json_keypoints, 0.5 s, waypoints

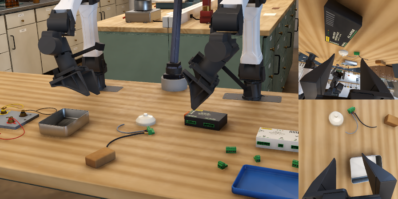R 385 -156 95, 21 44 -87, 97 5 26, 75. L 381 177 84, 1 -66 -76, 100 5 -3, 75. Camera 1512 430 479, -89 -32 -32, -32 95 -4
{"right": {"points": [360.4, -208.2, 199.6, 339.6, -158.0, 82.5, 431.3, -153.2, 106.9]}, "left": {"points": [379.9, 255.4, 174.7, 428.1, 179.1, 82.5, 333.5, 174.4, 85.5]}}

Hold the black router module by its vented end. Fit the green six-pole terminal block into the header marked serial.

{"right": {"points": [423.2, -99.6, 192.9, 377.5, -60.4, 78.8, 468.3, -35.2, 90.6]}, "left": {"points": [368.7, 317.2, 165.3, 403.4, 223.1, 84.2, 309.6, 236.5, 83.9]}}
